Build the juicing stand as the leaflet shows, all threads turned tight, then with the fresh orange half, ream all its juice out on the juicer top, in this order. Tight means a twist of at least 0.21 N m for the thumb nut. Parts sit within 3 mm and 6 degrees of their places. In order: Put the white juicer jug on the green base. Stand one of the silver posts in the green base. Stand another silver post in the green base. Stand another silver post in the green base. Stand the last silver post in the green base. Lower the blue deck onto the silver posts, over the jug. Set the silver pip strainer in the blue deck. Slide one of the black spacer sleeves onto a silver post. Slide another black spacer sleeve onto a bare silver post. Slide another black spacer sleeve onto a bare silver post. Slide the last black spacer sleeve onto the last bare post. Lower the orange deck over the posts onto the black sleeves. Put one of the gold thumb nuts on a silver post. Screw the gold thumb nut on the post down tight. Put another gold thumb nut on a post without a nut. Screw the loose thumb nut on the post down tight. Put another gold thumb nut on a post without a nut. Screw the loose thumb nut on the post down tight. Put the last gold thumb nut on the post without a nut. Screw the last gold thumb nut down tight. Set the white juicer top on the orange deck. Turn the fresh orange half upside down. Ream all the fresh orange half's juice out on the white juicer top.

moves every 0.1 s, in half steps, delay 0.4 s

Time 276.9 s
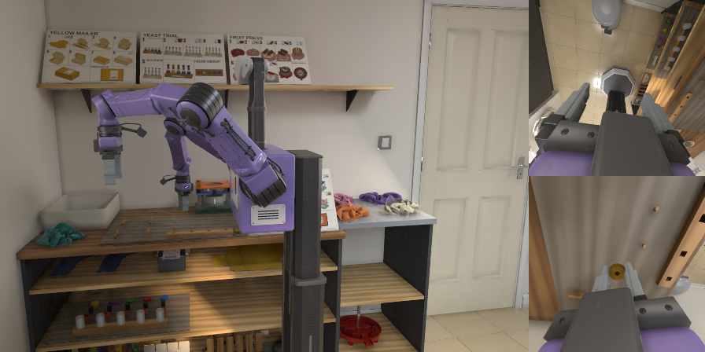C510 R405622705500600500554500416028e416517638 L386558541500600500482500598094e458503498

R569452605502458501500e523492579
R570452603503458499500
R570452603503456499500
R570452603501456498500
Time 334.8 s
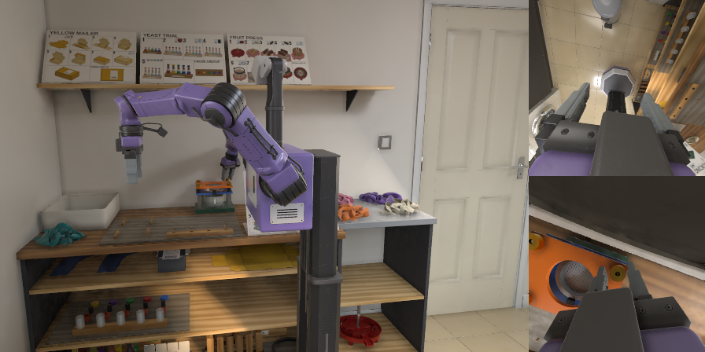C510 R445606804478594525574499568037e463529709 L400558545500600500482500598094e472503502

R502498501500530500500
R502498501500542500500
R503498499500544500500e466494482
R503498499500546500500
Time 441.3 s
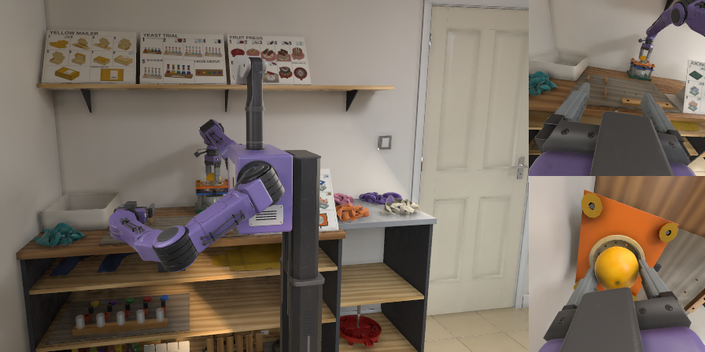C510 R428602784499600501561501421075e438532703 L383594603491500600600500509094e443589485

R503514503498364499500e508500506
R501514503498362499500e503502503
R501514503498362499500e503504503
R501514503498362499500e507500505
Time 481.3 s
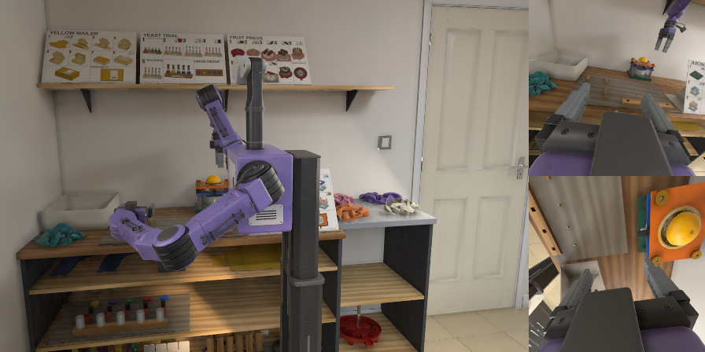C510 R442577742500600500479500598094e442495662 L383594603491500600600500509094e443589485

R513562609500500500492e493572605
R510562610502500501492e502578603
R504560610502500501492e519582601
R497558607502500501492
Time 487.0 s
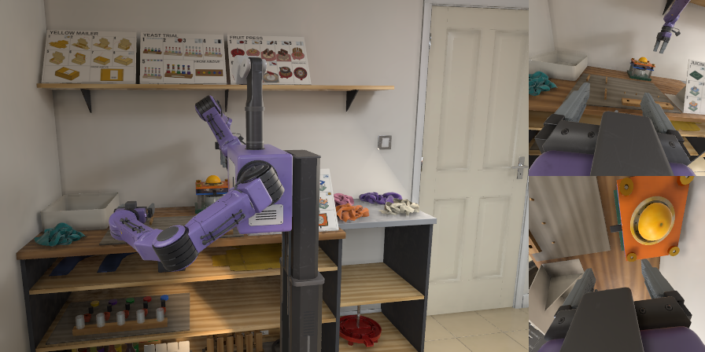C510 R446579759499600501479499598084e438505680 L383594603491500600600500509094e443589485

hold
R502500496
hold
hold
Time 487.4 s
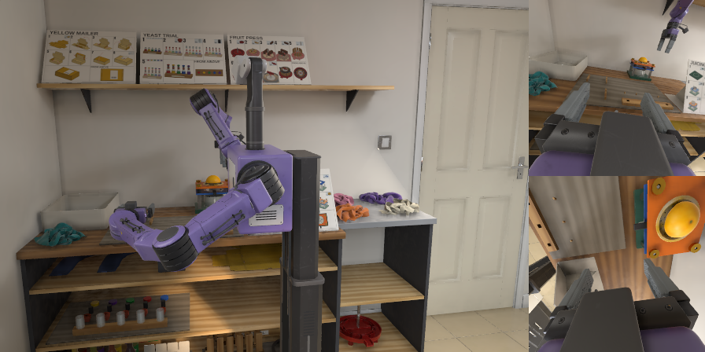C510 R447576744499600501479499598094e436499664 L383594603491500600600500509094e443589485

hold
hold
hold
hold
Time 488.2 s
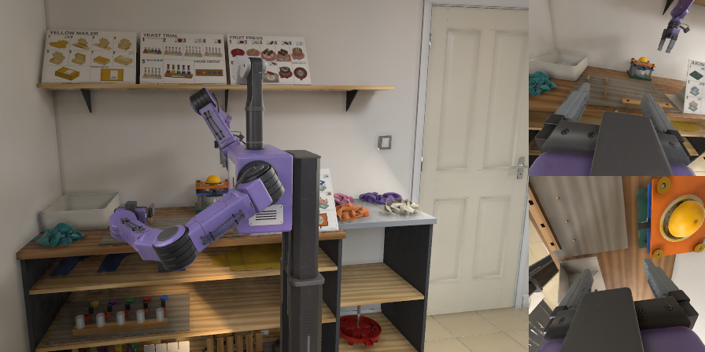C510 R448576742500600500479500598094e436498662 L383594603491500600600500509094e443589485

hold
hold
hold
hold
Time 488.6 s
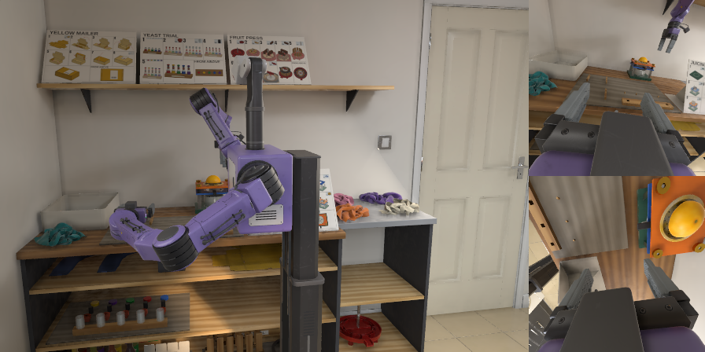C510 R448576742500600500479500598094e436498662 L383594603491500600600500509094e443589485

done
